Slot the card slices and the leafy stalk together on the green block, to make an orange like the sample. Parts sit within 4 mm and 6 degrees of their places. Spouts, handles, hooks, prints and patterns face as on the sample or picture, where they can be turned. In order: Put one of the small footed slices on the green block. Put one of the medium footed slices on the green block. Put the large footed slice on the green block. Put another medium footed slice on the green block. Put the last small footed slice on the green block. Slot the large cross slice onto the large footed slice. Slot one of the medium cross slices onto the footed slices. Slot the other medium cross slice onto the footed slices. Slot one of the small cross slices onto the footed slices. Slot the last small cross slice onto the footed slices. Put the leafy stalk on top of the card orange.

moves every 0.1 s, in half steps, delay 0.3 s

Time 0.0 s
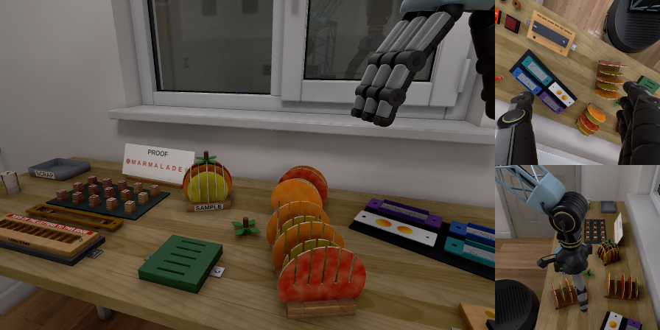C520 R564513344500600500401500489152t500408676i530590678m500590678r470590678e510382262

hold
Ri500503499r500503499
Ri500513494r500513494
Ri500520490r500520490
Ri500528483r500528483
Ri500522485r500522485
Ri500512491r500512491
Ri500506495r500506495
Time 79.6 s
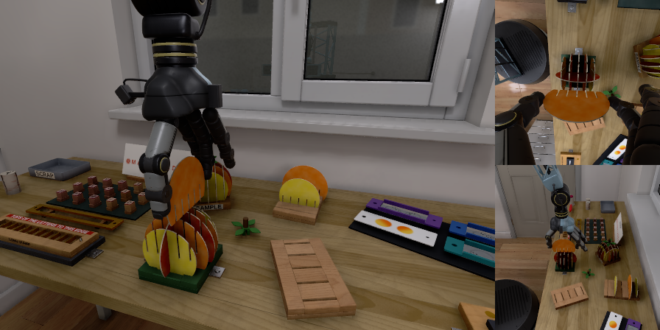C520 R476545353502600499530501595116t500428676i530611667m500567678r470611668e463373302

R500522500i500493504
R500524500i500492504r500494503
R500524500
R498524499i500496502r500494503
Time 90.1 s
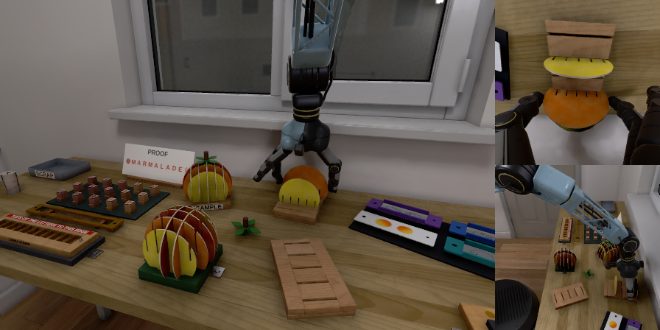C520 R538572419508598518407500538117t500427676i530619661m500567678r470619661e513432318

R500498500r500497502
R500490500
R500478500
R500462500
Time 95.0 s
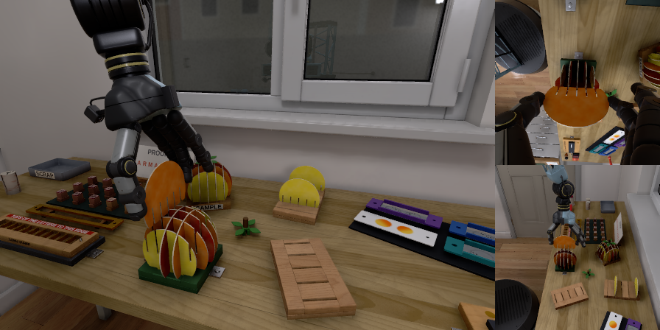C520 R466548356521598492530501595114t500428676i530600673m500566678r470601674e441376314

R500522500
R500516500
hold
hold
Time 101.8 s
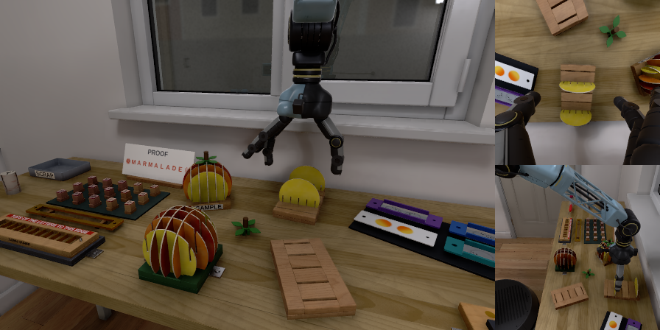C520 R532553403500600500407500538136t500420676i530624657m500579678r470623659e513418310

R498564499t500508499m500494500
R500558500t500506500m500494501
R500542500t500497501i500499501m500495501r500502498
R500530500t500495500i500501500m500498500r500503497
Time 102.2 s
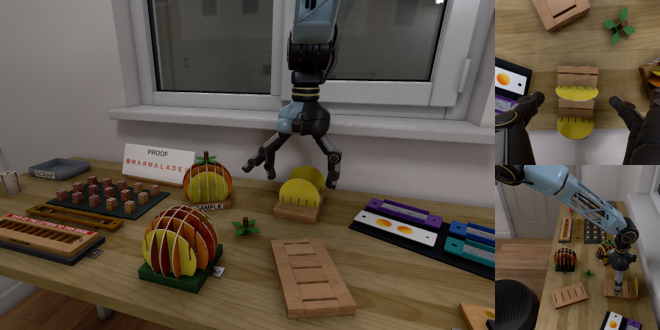C520 R532564403500600499407500538117t500429676i530624657m500568678r470622660e514424313

R500514500t500499500m500499500
Rt500505500
Rt500505500i500499501m500496500r500503497
Rt500503500m500500499r500504497
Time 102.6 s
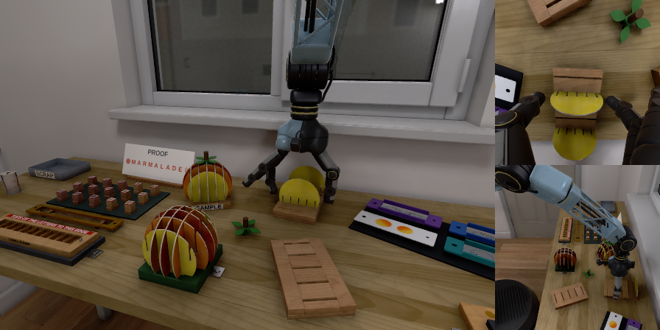C520 R532572404500600499407500538113t500427676i530625657m500564678r470621660e514430316

Rm500499500
R500500500502500501500t500502500i500501499m500502500
hold
hold
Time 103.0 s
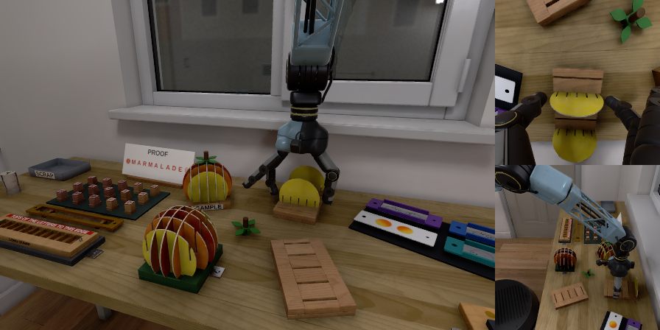C520 R532572404500600500407500538108t500432676i530624658m500562678r470622659e514430316

hold
hold
R498500499
hold
hold
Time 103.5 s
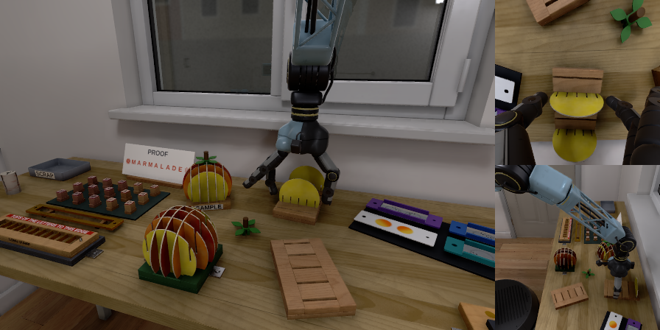C520 R532572404500600500407500538107t500433676i530623658m500564678r470625657e515430316

hold
Rt500504500m500497500
Rt500505500m500495500
hold
Rt500503500m500495500
Rt500502500m500495500
Rt500502500m500495500
Rt500499500i500501499m500498500
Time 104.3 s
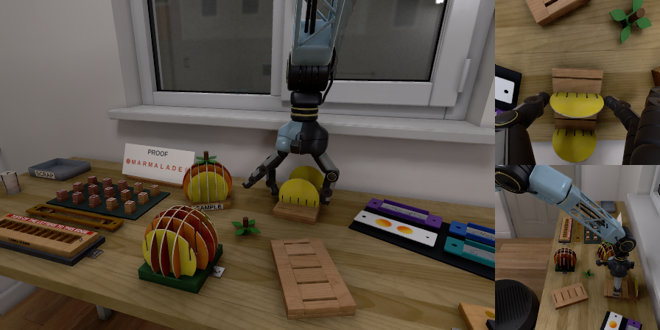C520 R532572404500600500407500538099t500437676i530623658m500559678r470625657e515430316

Rt500502500i500499501m500496500r500496504
Ri500497503r500493506
Rt500504500i500496504m500495500r500493506
Ri500496503m500495500
Ri500496503r500496503
Rm500494500r500496503
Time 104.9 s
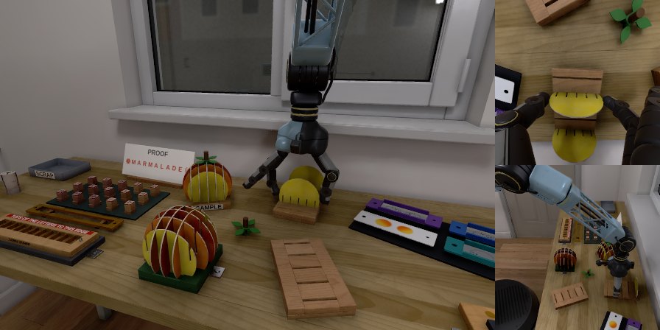C520 R532572404500600500407500538096t500437676i530622660m500557678r470622660e515430316

R500492500
R500482500r500497502
R500466500e501482488
R500454500t500504500m500495500r500497502e499474484
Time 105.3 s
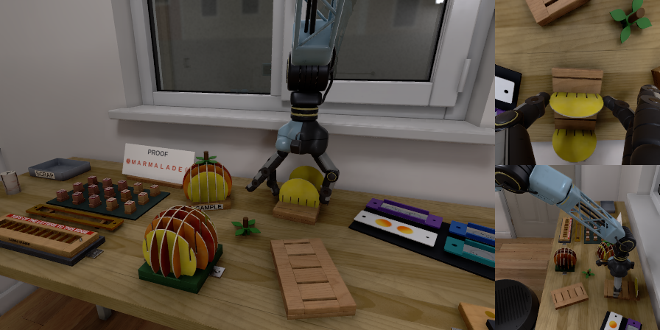C520 R532572404500600500407500538096t500438676i530613666m500557678r470616664e515430316

R500438500e496464482
R500424500e493456480
R493414492498504499500e488444476
R483406482500514500500e480428470
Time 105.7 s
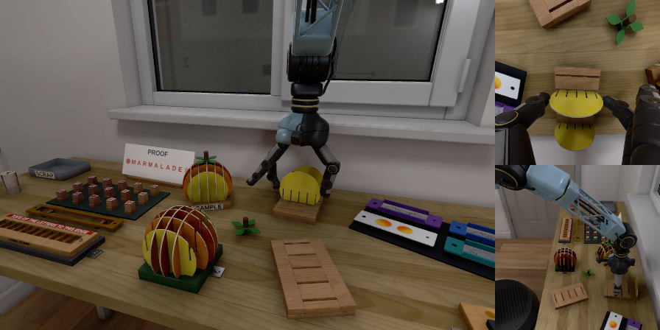C520 R532566404500600500407500538095t500438676i530613667m500556678r470613667e515426314

R468416469500526500500
R459436457500534500500
R453460453499538502500
R453474453499540502500
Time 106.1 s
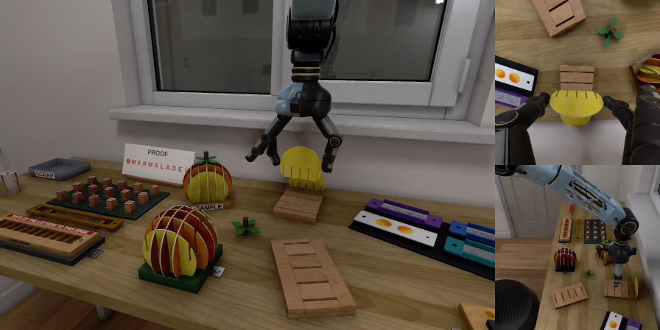C520 R530549402500600500409500542095t500438676i530613667m500557678r470612667e512414308

R453482450498540499500
R451488451498540499500
R451492451500540500500
R453496450500540500500
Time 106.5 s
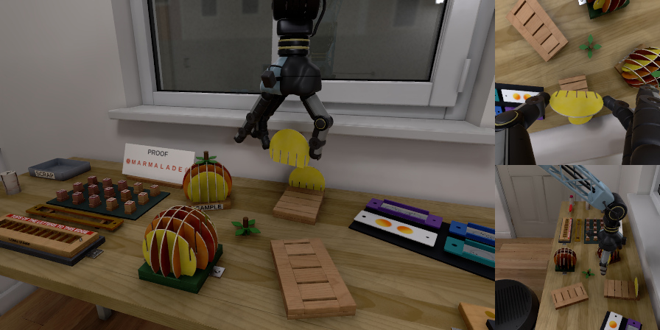C520 R521539393500600501423500564095t500438676i530613667m500557678r470612667e504399303

R453496450500538500500
R451498451499538502500
R451500451499540502500
R453500450500540500500
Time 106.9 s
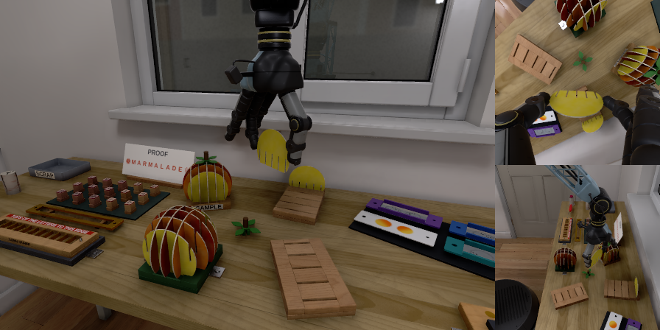C520 R512538382501600501445500583095t500438676i530613667m500557678r470612667e495388300

R451500451498540499500e460468490
R451502451498538499500
R454506451500538500500
R451506451500538500500
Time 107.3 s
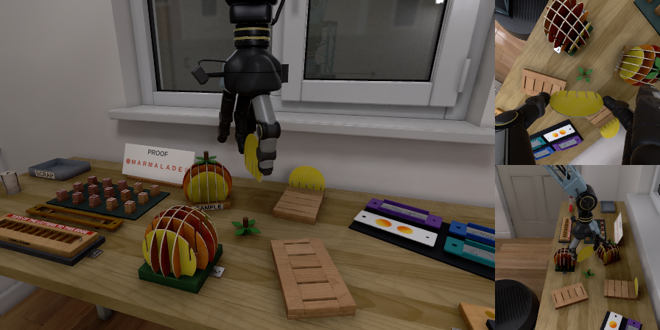C520 R502538372502600501471500596095t500438676i530613667m500557678r470612667e486380298

R451510451500540500500
R453514453500538500500
R458522456499534502500
R463528463498530499500
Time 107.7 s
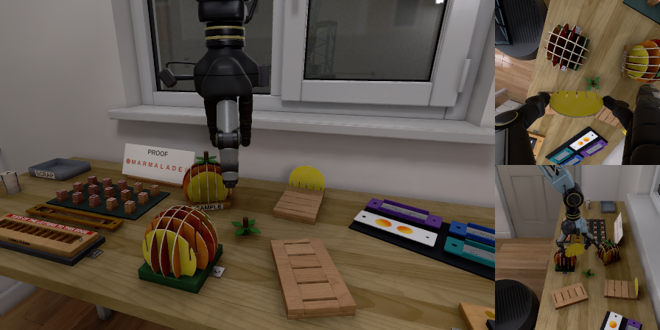C520 R492539362502600501499499600095t500438676i530613667m500557678r470611667e477375297

R473532472498522499500
R484532485500512500500
R495522494500506500500
R500512497
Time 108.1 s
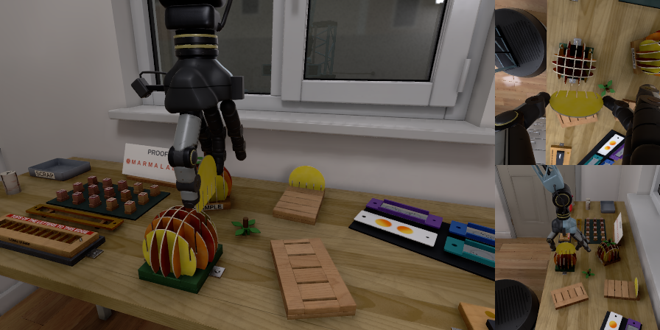C520 R483543353502600500524499597095t500438676i530613667m500557678r470611667e469373299

hold
hold
hold
R502502501499500502500t500509500m500487499
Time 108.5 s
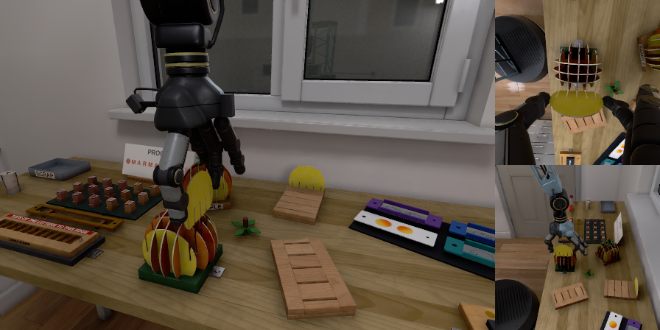C520 R481548351503600500530499595095t500438676i530613667m500557678r470611667e468374302

R500504503t500516500i500503498m500476498r500497501
R500508503t500523499i500501500m500466495r500495503
R500510503i500498501r500492505
R500514500t500525498i500496503m500465494r500492505
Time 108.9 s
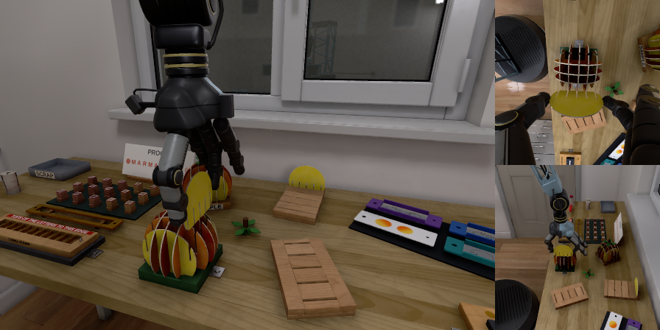C520 R481548351502600499530500595095t500438676i530613667m500556678r470611667e468375303

R501520498i500493504r500492505
R500524497i500494504r500494503
R498526499
R500526500t500524498i500495502r500497501
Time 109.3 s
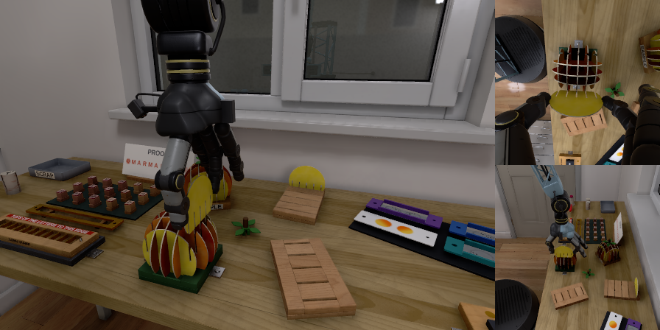C520 R481550351502600499530500595092t500439676i530611668m500555678r470604672e469376304

R500526500i500497502r500497501
R500522500i500497502r500497501
R500516500i500496502
Ri500499500
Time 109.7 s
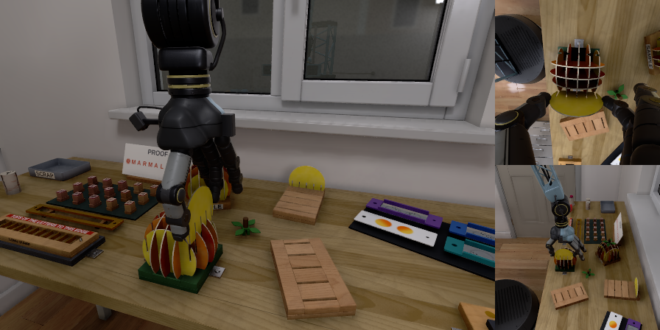C520 R481555351502600499530500595092t500440676i530604672m500555678r470598675e470379308

hold
Ri500498500
hold
Ri500495502
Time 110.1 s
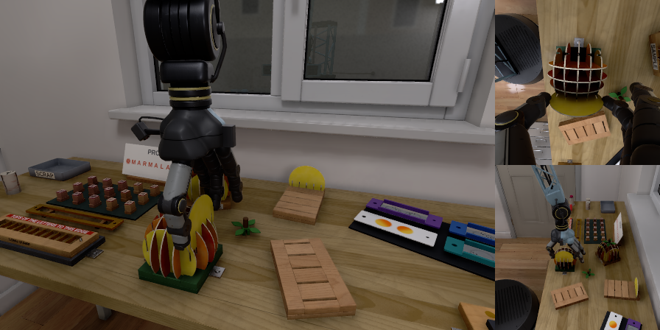C520 R481558351502600499530500595092t500440676i530600675m500555678r470595676e471382311

R501506498i500496502
R501512498
R500518500
R500518500
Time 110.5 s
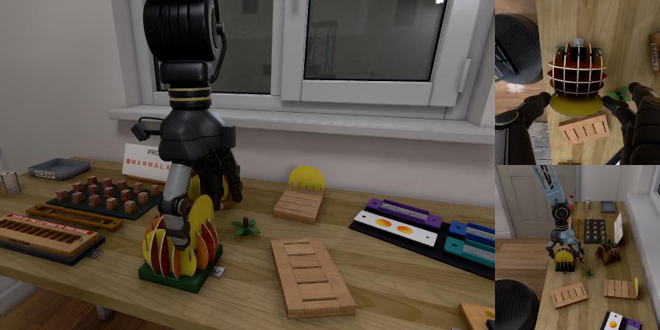C520 R481559351502600499530500595092t500440676i530598675m500555678r470595676e470382311

R500516500
R500514500
hold
hold
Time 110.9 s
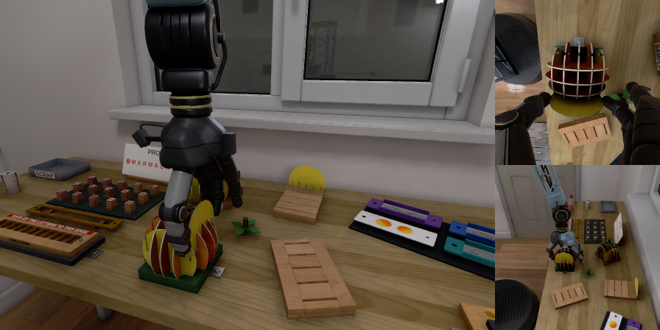C520 R481562351502600499530500595092t500439676i530595676m500555678r470595676e471384313

hold
R498510499
R498520499
R500528500
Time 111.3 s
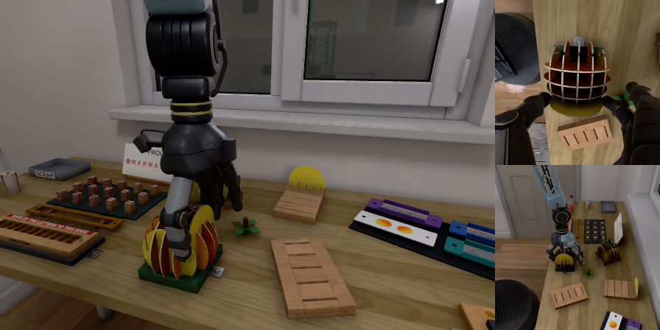C520 R481563351502600499530500595092t500439676i530595676m500555678r470595676e471385314

R500528500
R500522500
R500514500
R500508500
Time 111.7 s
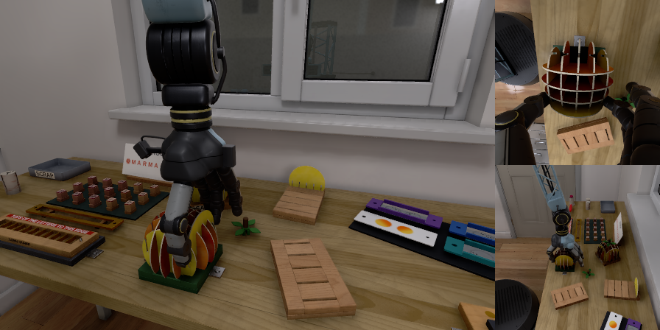C520 R481567351502600499530500595092t500439676i530595676m500555678r470595676e471388317

hold
hold
R500502500t500512500m500482499
R500500500t500500501m500499500
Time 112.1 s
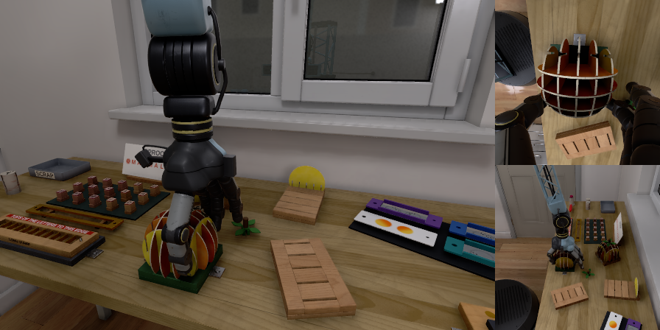C520 R481570351502600499530500595092t500439676i530595676m500555678r470595676e472390319

Rt500499500m500501500
hold
Rt500499500
R500496500m500500501
R500484500t500496500m500504500
R500468500t500496501m500504500
R500440500t500495501i500507497m500504500r500507497
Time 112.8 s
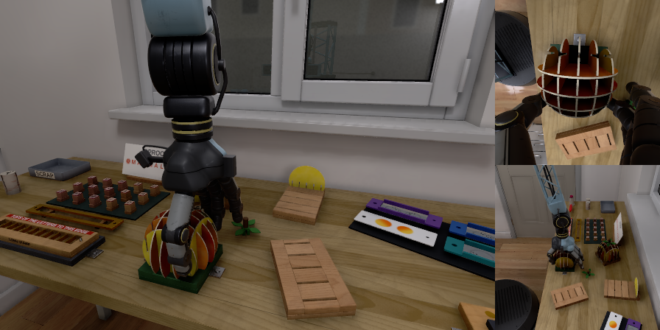C520 R481570351502600499530500595097t500437676i530595676m500558678r470595676e472390319

R502418504500498500500t500494500i500517491m500505500r500518490
R515412516500488497500t500495499i500519489m500506500r500520489
R528422533501476496500i500516489m500505500r500518488
R538444546503468492500i500514490r500513490e507478468
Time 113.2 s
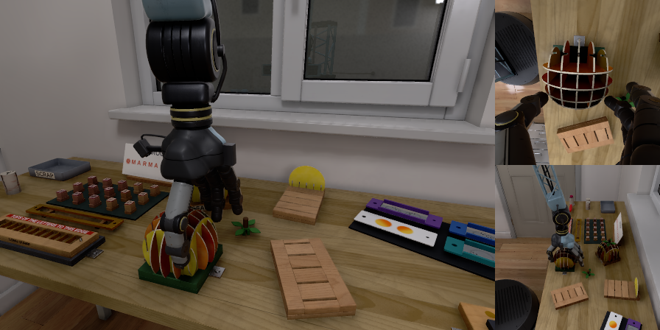C520 R481563351502600499530500595105t500433677i530596676m500561678r470596676e471385314

R545464553504464491500t500499500i500511491r500506495e512494484
R545482553504464491500t500501500r500507494e513506500
R545490556504464491500i500502498r500508493e514510505
R545492553506462489500t500502500i500505496r500505496e517512508
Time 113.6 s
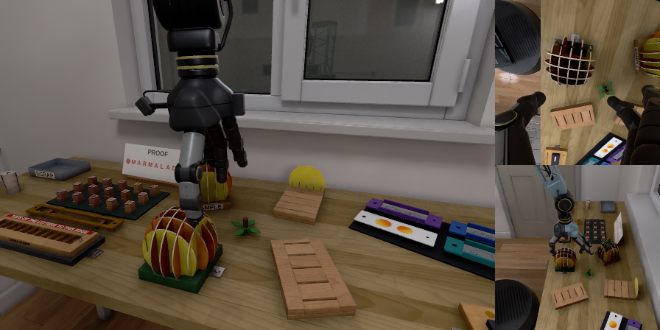C520 R486547357506600501516498599115t500429676i530617663m500567678r470617664e470376304

R546494552506462489500
R546498552506464489500t500501500i500504496
R545500553506464489500i500501499
R545500553506462489500
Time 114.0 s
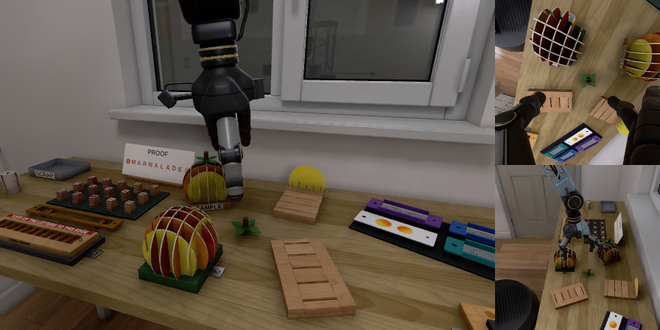C520 R496544368511599506489495599114t500429676i530621660m500567678r470624658e473378304

R545500553507462490500
R545500553507464490500
R548500553506464489500
R545500553506464489500
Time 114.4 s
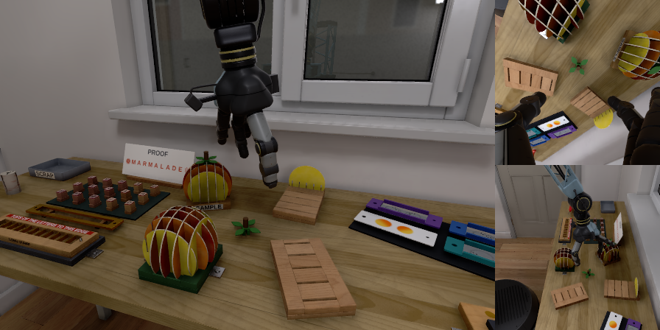C520 R505544379516598513462493592114t500430676i530625657m500567678r470625657e478382306

R546502552507464490500
R546502552507462490500
R548504553507462490500
R545506553507464490500
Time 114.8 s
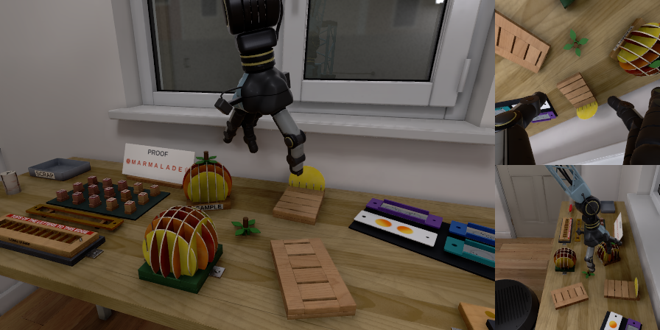C520 R515544391518596521439494579114t500430676i530625657m500567678r470625657e485387307

R546510552506464489500
R546516552506464489500
R545520551506466492500
R540526547505476494500
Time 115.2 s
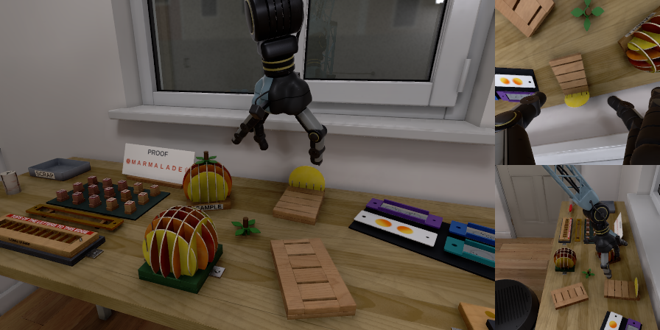C520 R524545402517594530420496559114t500430676i530625657m500567678r470625657e496394306

R536528542504486495500
R525526534
R517520520
R510510507
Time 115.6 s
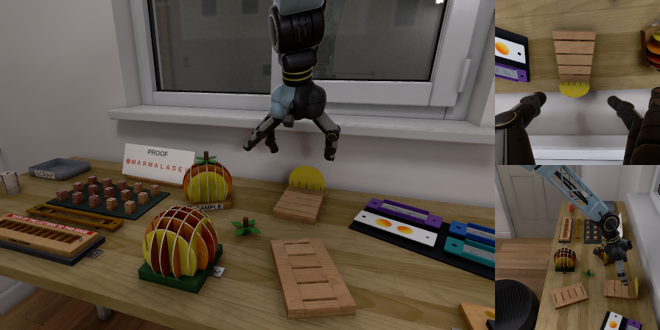C520 R534549413515592536408500539114t500430676i530625657m500567678r470625657e507405306

hold
R500500500
hold
R499502502t500502500m500498500
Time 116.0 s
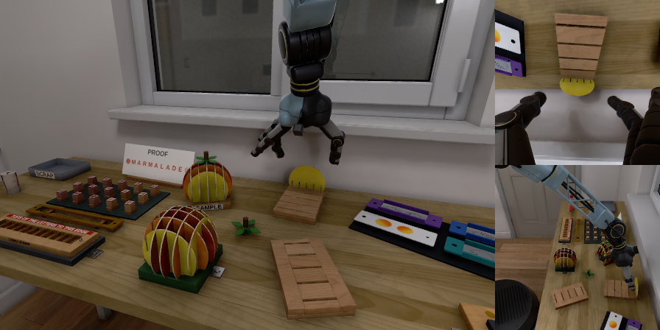C520 R538553418515592537407500537114t500430676i530625657m500567678r470625657e510412308

R501512506t500501500
R503528512t500504501i500497502m500493501r500497503
R509550522t500502500i500499500m500498500r500499500
R511564526t500502500m500497500e516562525
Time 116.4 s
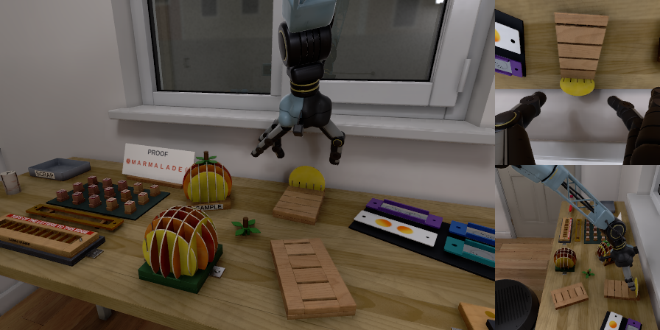C520 R538553418515592537407501537113t500430676i530625657m500567678r470625657e510412308

R510566527t500505500i500497503m500493500r500498502e516564525
R509558524t500501500i500502499m500501500r500504497e509556524
R506542519m500503500e502540521
R503530510e499526514
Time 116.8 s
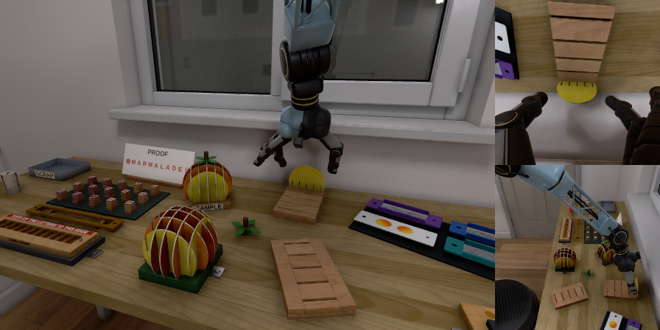C520 R539562422515592537407500537107t500433676i530623658m500563678r470621660e512420313

R504512505e497510508
Rr500503497e499502502
hold
hold
